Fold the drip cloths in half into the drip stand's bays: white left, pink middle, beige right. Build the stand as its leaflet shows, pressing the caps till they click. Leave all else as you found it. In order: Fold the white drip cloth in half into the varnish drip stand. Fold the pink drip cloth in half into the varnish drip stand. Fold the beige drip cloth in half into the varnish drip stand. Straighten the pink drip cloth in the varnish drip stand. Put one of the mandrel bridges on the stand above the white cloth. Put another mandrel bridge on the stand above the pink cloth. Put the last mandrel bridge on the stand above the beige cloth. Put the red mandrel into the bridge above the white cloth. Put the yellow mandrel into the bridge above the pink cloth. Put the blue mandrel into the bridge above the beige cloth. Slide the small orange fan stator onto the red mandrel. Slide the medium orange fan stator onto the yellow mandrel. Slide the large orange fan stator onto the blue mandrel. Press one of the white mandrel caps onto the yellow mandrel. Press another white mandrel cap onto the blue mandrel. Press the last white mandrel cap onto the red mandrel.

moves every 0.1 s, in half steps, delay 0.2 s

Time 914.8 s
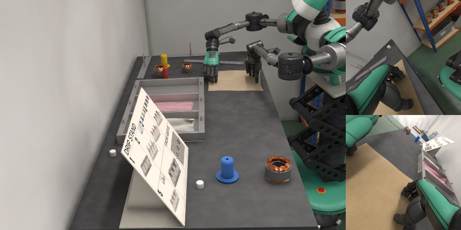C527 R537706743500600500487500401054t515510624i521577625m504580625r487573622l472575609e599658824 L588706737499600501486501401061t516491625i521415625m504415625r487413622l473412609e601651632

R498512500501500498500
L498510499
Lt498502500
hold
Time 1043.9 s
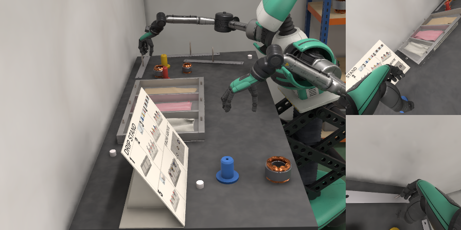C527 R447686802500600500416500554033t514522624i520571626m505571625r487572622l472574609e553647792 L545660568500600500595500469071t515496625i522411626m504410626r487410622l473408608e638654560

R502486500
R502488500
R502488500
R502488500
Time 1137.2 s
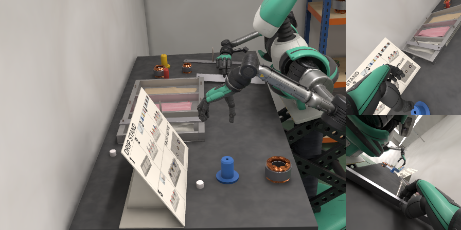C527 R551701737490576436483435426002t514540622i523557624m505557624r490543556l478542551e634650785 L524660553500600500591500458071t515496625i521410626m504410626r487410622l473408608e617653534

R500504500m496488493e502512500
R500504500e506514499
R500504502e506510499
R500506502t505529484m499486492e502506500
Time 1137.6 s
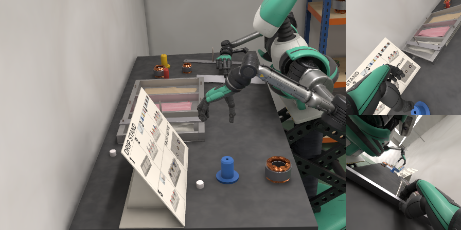C527 R551701736490576436483435426002t514540622i524557624m506557624r490543556l478542551e634652785 L524660553500600500591500458071t515496625i521410626m504410626r487410622l473408608e617653534

R500506500
R500498500
hold
hold
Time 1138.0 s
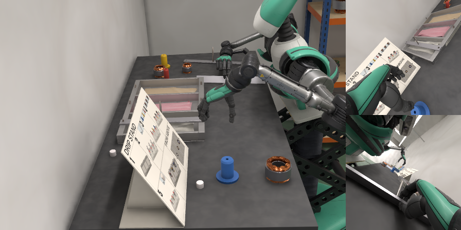C527 R551702737490576436483435426002t515540622i523557624m506557624r490543556l478542551e634653785 L524660553500600500591500458071t515496625i521410626m504410626r487410622l473408608e617653534

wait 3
L500500500
Rt504522490i497487494m500490495
Rt503514494i498491496m500493497
R500500498t502507498i499496499m500497499
Rt500501500i501500500m499500500
Rt500500499i501501500m499501500
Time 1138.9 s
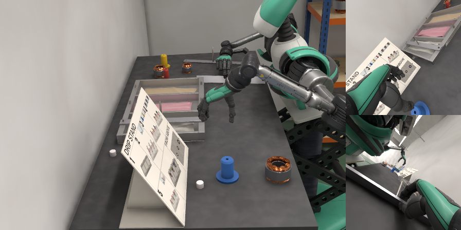C527 R551702737490576436483436426003t515539622i523557624m507557624r490543556l478542551e634653785 L524660553500600500591500458071t515496625i521410626m504410626r487410622l473408608e617653534

Rt500499500i501501500m499501500
Ri500502500m500502500
Ri500501500
Rt500498500i500503500m500502500
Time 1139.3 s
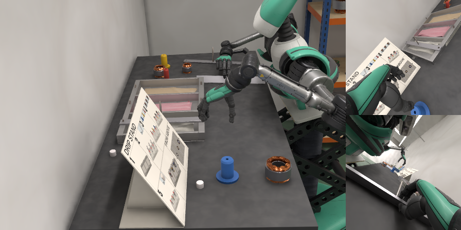C527 R551702737490576436483436426007t515537623i524559624m506559624r490543556l478542551e634653785 L524660553500600500591500458071t515496625i521410626m504410626r487410622l473408608e617653534

Rt500498499i500501500
Rt500498499
Ri500499500
Rt500495500i500502500m500502500r500499502l500500502
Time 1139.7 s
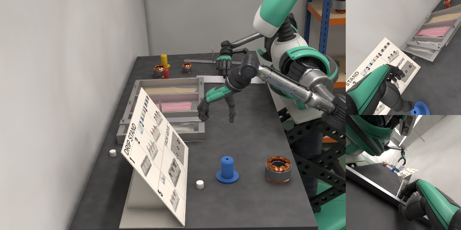C527 R551702737490576436483436426012t514534622i524561624m506561624r490543556l478542551e634653785 L524660553500600500591500458071t515496625i521410626m504410626r487410622l473408608e617653534

Rt501494501i500504501m500503501r500498506l501498505
Rt501494502m500503501r500499504l500499503
Rr501497504l501498505
Rt500502500i500499500m500499500r500499505l501499504
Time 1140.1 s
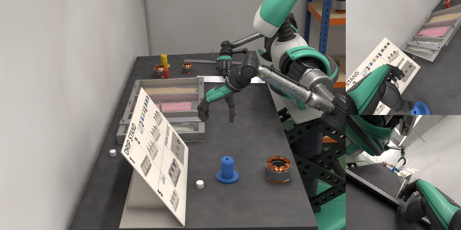C527 R551702737490576436483436426022t515526624i524563625m506564625r490541560l478540555e634653785 L524660553500600500591500458071t515496625i521410626m504410626r487410622l473408608e617653534

Rt500506499m500498499r500500502l501499502
Rt500505499r500501499l500500499
Rt500505500i500499500l500500498
Rt500504500r500501498l500501498
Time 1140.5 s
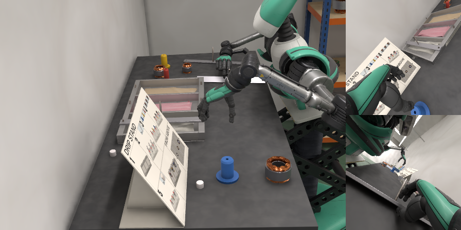C527 R551702737490576436483436426020t515527624i524563625m506563624r490540563l479539558e634653785 L524660553500600500591500458071t515496625i521410626m504410626r487410622l473408608e617653534

Ri500499500m500499501
R498500500
R495500503i500499500m500498500
R493498506t500499500i500504500m501504500r500501503l500500502
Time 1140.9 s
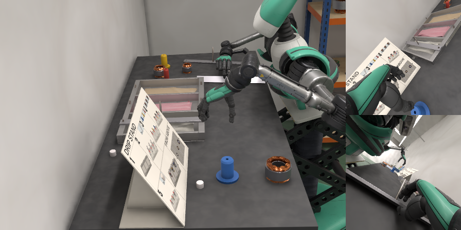C527 R551702737490576436483436426018t515529624i524562625m506562625r490541561l478540556e634653785 L524660553500600500591500458071t515496625i521410626m504410626r487410622l473408608e617653534

R494498508i500504500
R495500505t500499500r500500502
R497500503m500501500r500499501l500500501
Rr500499501
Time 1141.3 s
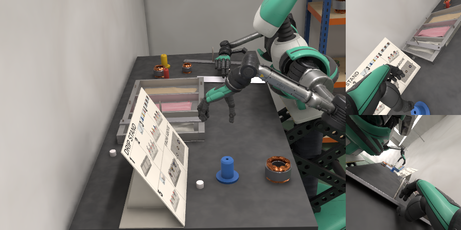C527 R549702738490576436483436426023t515527625i524565625m507565625r490542564l478540558e633653785 L524660553500600500591500458071t515496625i521410626m504410626r487410622l473408608e617653534

hold
Rt500502499r500499501l501499501
R499496502r500499501
R497490511503502503500t500503499
R497480519508506506500t500503500
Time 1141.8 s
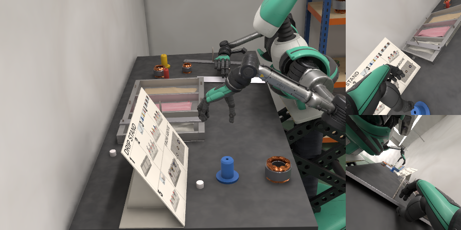C527 R549702738490576436483435426024t515527624i524565625m507566625r490540565l478539559e632653786 L524660553500600500591500458071t515496625i521410626m504410626r487410622l473408608e617653534

R494466524512508507500
R493456520518510506500t500501500
R494450510524510498500t500499500
R498448499529508491500
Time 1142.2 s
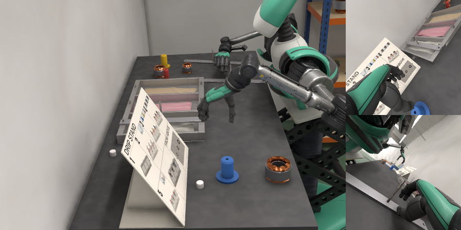C527 R547697743484580442482440422021t515529624i524565625m507566625r490540566l479539559e637652784 L524660553500600500591500458071t515496625i521410626m504410626r487410622l473408608e617653534

R497448495530508486500
R497450495530510486500
R499456496528512487500
R503464495526514487500
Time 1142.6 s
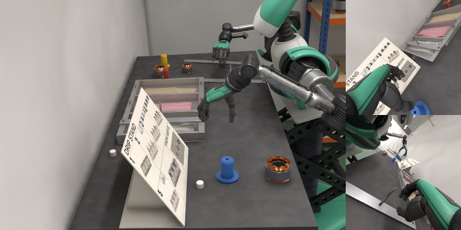C527 R547686743487591462473459413022t515528624i524565625m507566625r490540566l479539559e639648782 L524660553500600500591500458071t515496625i521410626m504410626r487410622l473408608e617653534

R508468492526516487500
R514472488526518487500
R519474485526518487500
R521480484522516490500
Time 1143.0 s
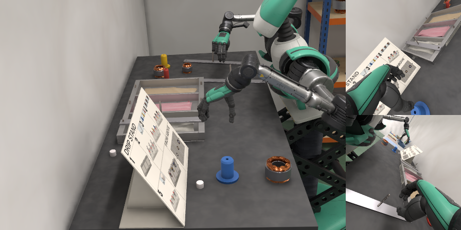C527 R548679743493598482460481410022t515528624i524565625m507566625r490540566l479539559e641643781 L524660553500600500591500458071t515496625i521410626m504410626r487410622l473408608e617653534

R520486489518514491500
R515492492513510495500e505496495
hold
hold
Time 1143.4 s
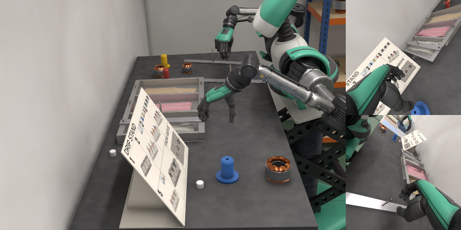C527 R552675741500600498449498414022t515528624i524565625m507566625r490540566l479539559e643640779 L524660553500600500591500458071t515496625i521410626m504410626r487410622l473408608e617653534

hold
Rt500497501i500504501m500498499
Rt499486502i498516503m499487489
Rt499472502i497528502m499479472
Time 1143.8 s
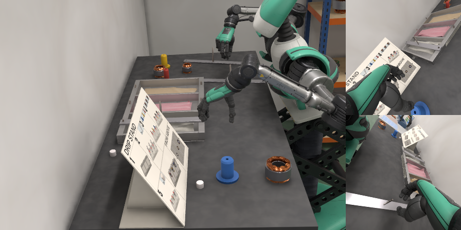C527 R552675740500600500449500414022t515528624i524566625m507565625r490540566l479539559e643640779 L524660553500600500591500458071t515496625i521410626m504410626r487410622l473408608e617653534

Rt500467499i494531498m499482459
Rt501474496i494523495m501493468
Ri495512496m501498483
Rm501499494
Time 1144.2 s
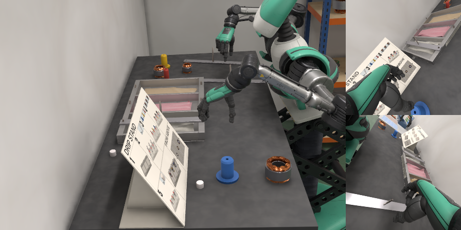C527 R552675740500600500449500414058t515497626i519598626m505543588r490540566l479539559e643640779 L524660553500600500591500458071t515496625i521410626m504410626r487410622l473408608e617653534

Rm500500495
Rm500501496
hold
hold
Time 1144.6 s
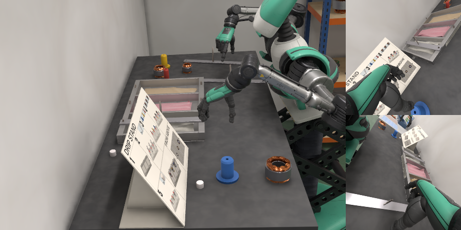C527 R552675740500600500449500414071t515488623i515606624m506543577r490540566l479539559e643640779 L524660553500600500591500458071t515496625i521410626m504410626r487410622l473408608e617653534

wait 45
R502498500500496500500t500502501i500498501
R501498498500490500500t500506502i500494502
R501500498500484498500
R503500497500480498500t500505501i500495501
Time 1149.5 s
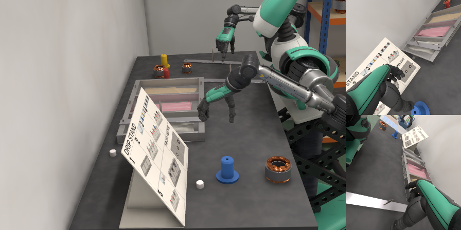C527 R553675740500600500452500412068t515490624i515603624m506544574r490540566l479539559e642641780 L524660553500600500591500458071t515496625i521410626m504410626r487410622l473408608e617653534

R503500495500480500500t500505500i500495500
R503498495500480500500i500495500
R503498497500478500500t500504500i500496500
R503500497500478500500t500506500i500495500
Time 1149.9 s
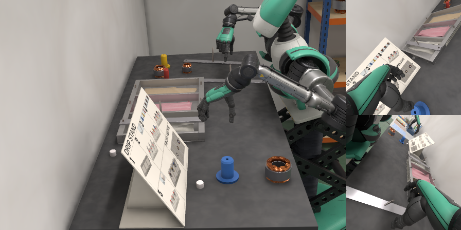C527 R553675739500600499463500407058t515497625i515596626m506544574r490540566l479539559e640641781 L524660553500600500591500458071t515496625i521410626m504410626r487410622l473408608e617653534

R503500495500478500500t500504500i500495500
R503500495500480500500t500506500i500494500
R503500495500480500500t500509500
R503500497500478498500t500506500i500494500
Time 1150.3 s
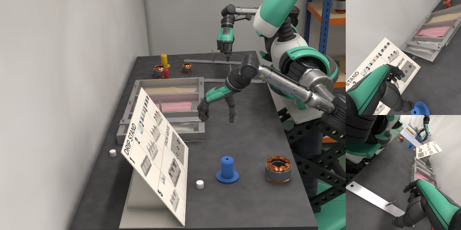C527 R554675739500600499479499402050t515502625i516590626m506544574r490540566l479539559e635642784 L524660553500600500591500458071t515496625i521410626m504410626r487410622l473408608e617653534

R503500497500478498500
R501500498500480500500t500505500i500494500
R501502496500480500500t500508500
R503504495500478500500t500510500i500495500
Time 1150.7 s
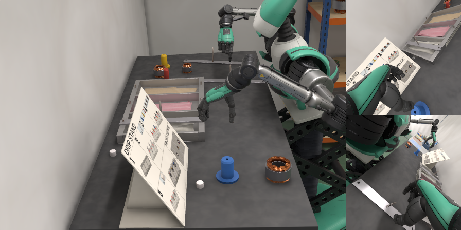C527 R554675738501600499496499400038t515510625i516583626m506544574r490540566l479539559e630643786 L524660553500600500591500458071t515496625i521410626m504410626r487410622l473408608e617653534

R503506495500478500500t500503500i500495500
R501506496500480500500t499502500i499495500
R501506498500480500500t500503500i500495500
R503508497500480500500t500504500i500495500
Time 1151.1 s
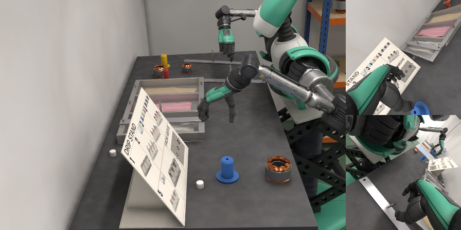C527 R555676737501600499511499401028t515517625i516577626m506544574r490540566l479539559e626643787 L524660553500600500591500458071t515496625i521410626m504410626r487410622l473408608e617653534

R503510495500478500500t500505500i500494500
R503510495500478500500t500505500i500495500
R501506498500484500500t500505500i500495500
R501504498500488500500t500502500i500499500
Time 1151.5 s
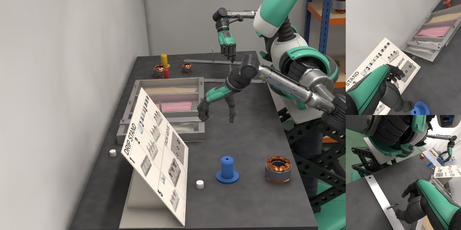C527 R555678736501600499528499404019t515522625i515570626m506543574r490540566l479539559e621644789 L524660553500600500591500458071t515496625i521410626m504410626r487410622l473408608e617653534

Rt501509498i501491498m500500499
Rt500503500i500498500m500501500
R500500500t500506499i500494499m500500499
Rt499498501i499503501m500500501
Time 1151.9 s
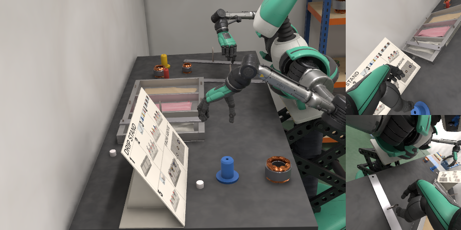C527 R556679736501600499533499406009t516529624i516564625m506544574r490540566l479539559e619644789 L524660553500600500591500458071t515496625i521410626m504410626r487410622l473408608e617653534

hold
hold
R500504500t500499500
R500510502
R500516502
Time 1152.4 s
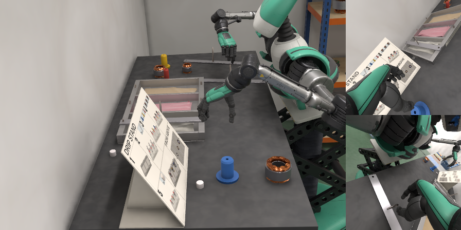C527 R555679736501600499533499406012t515528625i515566626m506544575r490540566l479539559e619644789 L524660553500600500591500458071t515496625i521410626m504410626r487410622l473408608e617653534

R500518502
R500520500502500501500
R500520500
R500520500
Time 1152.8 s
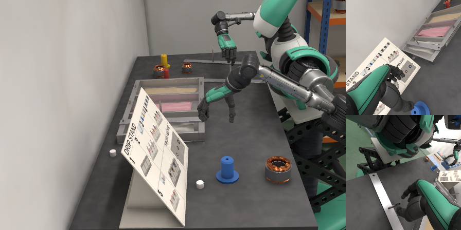C527 R555683736501600499533499406012t515528625i515566626m506544575r490540566l479539559e620644789 L524660553500600500591500458071t515496625i521410626m504410626r487410622l473408608e617653534

R500520502
R500520502
R500520500
R500516500
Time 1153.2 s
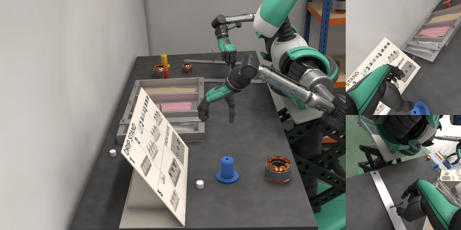C527 R555687736500600500533500406012t515528625i515566626m506544575r490540566l479539559e621644789 L524660553500600500591500458071t515496625i521410626m504410626r487410622l473408608e617653534

R500512500
hold
hold
R500500500
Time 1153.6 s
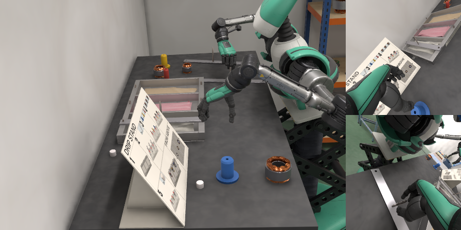C527 R555691736500600500533500406012t515528625i515566626m506544575r490540566l479539559e621643789 L524660553500600500591500458071t515496625i521410626m504410626r487410622l473408608e617653534

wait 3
Rt500501500i500499500
hold
Rt500504499i500496499m500500499
R501498498t501508498i501492498m500500498r500500499l500500499
Rt500501500i500499500m499500500r500500501l500500501
Rt500502499i500497499m500500499r500501500l501500500
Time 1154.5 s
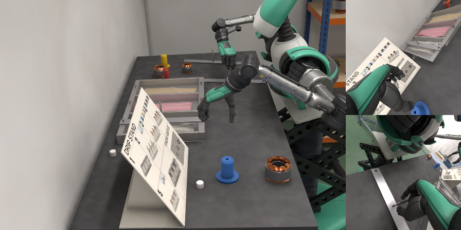C527 R555691736500600500533500406008t515530624i515564625m506544574r490540566l479539559e621643789 L524660553500600500591500458071t515496625i521410626m504410626r487410622l473408608e617653534

Rt500506498i501494498m500500497r500500498l500501498
Rt500499500i500501500m500500501r499500500l500500501
Rt500501500i500499500m500500501r499500500l500499500
R500500500t500505499i500496499m500500498r500501498l500500498
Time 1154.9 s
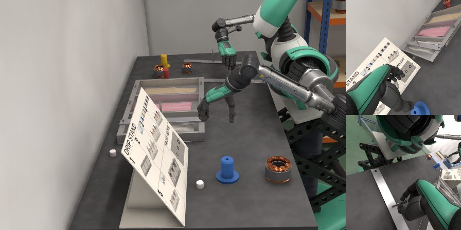C527 R555691736500600500533500406000t516535623i516557623m506544572r490540565l479540558e621643789 L524660553500600500591500458071t515496625i521410626m504410626r487410622l473408608e617653534

Rt501508498i501492498r500500497l501500497
Rt501507498i501493498m500500497r500500497
Rt501507498m500500497r500500497l501501498
Rt500507498m500500497l501501498
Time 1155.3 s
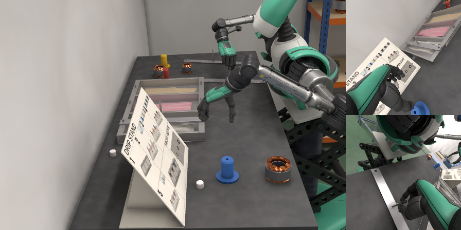C527 R555691736500600500533500406000t516537623i516556623m506544570r490540563l479539557e621643789 L524660553500600500591500458071t515496625i521410626m504410626r487410622l473408608e617653534

Rm500500497r500500497l500500498
Rt500507498i501494498m500500497r500501497l500500498
Rm500500497l500500498
Rm500500497r500501498l500501498
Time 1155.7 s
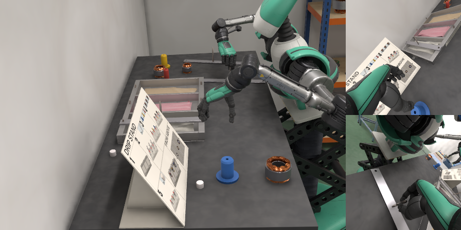C527 R555691736500600500533500406000t516537623i516555623m506544567r490540560l479540554e621643789 L524660553500600500591500458071t515496625i521410626m504410626r487410622l473408608e617653534

Rt501508498m500501498r500501498
Rm500501498l500501499
Rr500501499l500501499
hold
hold
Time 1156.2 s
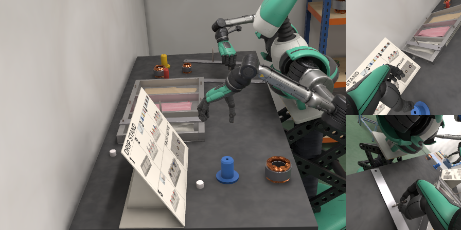C527 R555691736500600500533500406000t516537623i517555624m507545563r490543556l478542551e621643789 L524660553500600500591500458071t515496625i521410626m504410626r487410622l473408608e617653534

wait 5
Rt500506498i501495499
Rt500505498i501496499
Rt500503499i500498499
Rt500501500i500500499
Rt500499500i500501500
Ri500501500
hold
hold
R498500499
hold
R498500500t499499500i499504501m500499512r500498510l501497508
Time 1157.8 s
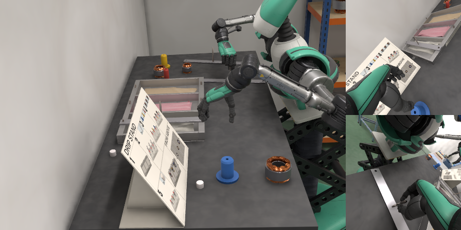C527 R555691736500600500533500406001t516535623i517557624m507545563r490543556l478542551e621643789 L524660553500600500591500458071t515496625i521410626m504410626r487410622l473408608e617653534

Rt500504499i499500500m500499510r500498508l501498507
Rt500508498i500494498m500500504r500500503l501500503
Rt501509498i501492498m500500497r500500497l501501498
Rt501506499i501496499r500500497
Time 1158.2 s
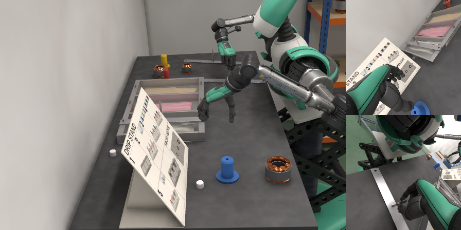C527 R555691736500600500533500406001t515535623i516559624m507543571r490540564l479539557e620643789 L524660553500600500591500458071t515496625i521410626m504410626r487410622l473408608e617653534

Rt501507498i501495498m500500497r500500497l500500498
Rm500500497r500500497l500500498
Rt501509497i501493498m500500497l500500498
Rm500500497r500501497l500501498
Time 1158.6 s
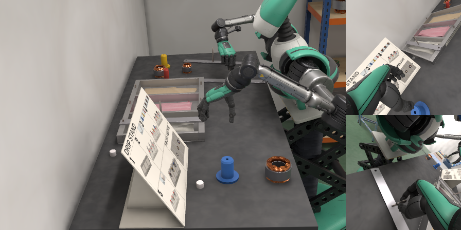C527 R555691736500600500533500406000t515537623i517556624m507544568r490541560l479540554e620643789 L524660553500600500591500458071t515496625i521410626m504410626r487410622l473408608e617653534

Rm500500497l500501498
Rm500501498
Rt501509497r499501499l500501499
Rm500501499
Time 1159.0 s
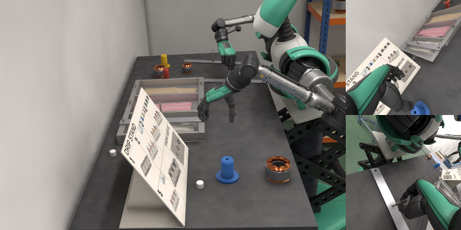C527 R555691736500600500533500406000t515537623i517556624m507544564r490542557l479541552e620643789 L524660553500600500591500458071t515496625i521410626m504410626r487410622l473408608e617653534

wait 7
R500498498
hold
R500494500
R500492500
R500488500
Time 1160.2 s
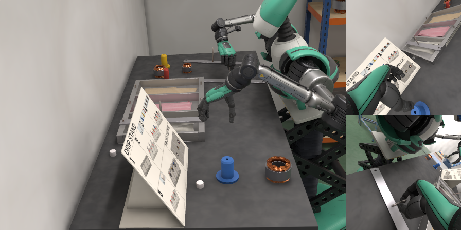C527 R555691736500600500533500406000t515538623i516556624m507545563r490542556l478542551e620644789 L524660553500600500591500458071t515496625i521410626m504410626r487410622l473408608e617653534

R500484500
R500484500
R502484500
R502486500
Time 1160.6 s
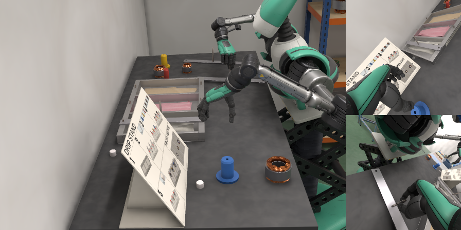C527 R555688736500600500533500406000t515538623i516556624m507545563r490542556l478542551e620644789 L524660553500600500591500458071t515496625i521410626m504410626r487410622l473408608e617653534

R500488500
R500492500
R500494500
R500496500500502500500
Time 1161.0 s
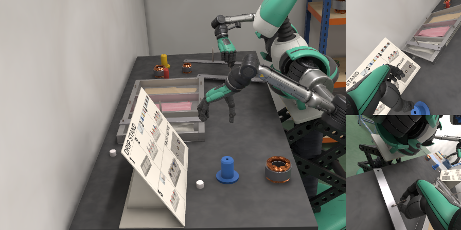C527 R555686736500600500533500406000t515538623i516556624m507545563r490542556l478542551e620644789 L524660553500600500591500458071t515496625i521410626m504410626r487410622l473408608e617653534

hold
hold
hold
R500494500
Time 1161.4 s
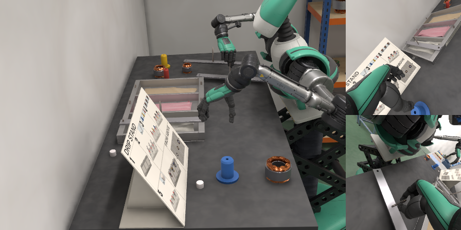C527 R555686736500600500532500405000t515538623i516556624m507545563r490542556l478542551e620644789 L524660553500600500591500458071t515496625i521410626m504410626r487410622l473408608e617653534

R500490500
R502486500
R502480500
R500476500
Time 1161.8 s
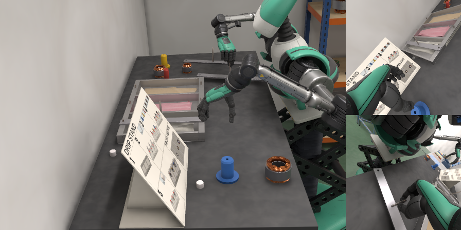C527 R555685736500600500532500405000t515538623i516556624m507545563r490542556l478542551e620644789 L524660553500600500591500458071t515496625i521410626m504410626r487410622l473408608e617653534

R498472500
R498470500
R496464499
R493462498500498500500
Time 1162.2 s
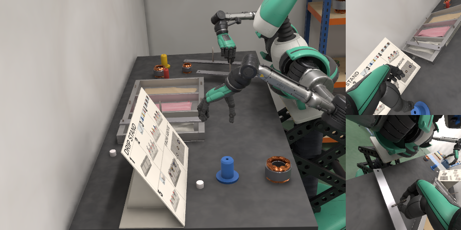C527 R555680736500600500532500405000t515538623i516556624m507545563r490542556l478542551e619644789 L524660553500600500591500458071t515496625i521410626m504410626r487410622l473408608e617653534

R485464491500496500500
R475470484500496500500
R468476479500496500500
R467482477498494500500
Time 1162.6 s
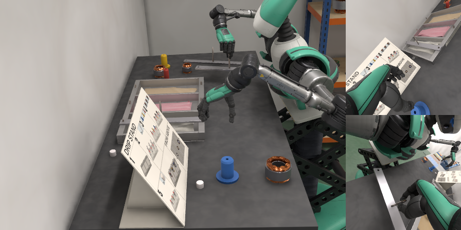C527 R552672735500600500534500406000t516538623i516556624m507545563r490542556l478542551e612645790 L524660553500600500591500458071t515496625i521410626m504410626r487410622l473408608e617653534

R467488475498494500500
R466492474500496500500
R466496472500496500500
R466498472500496500500
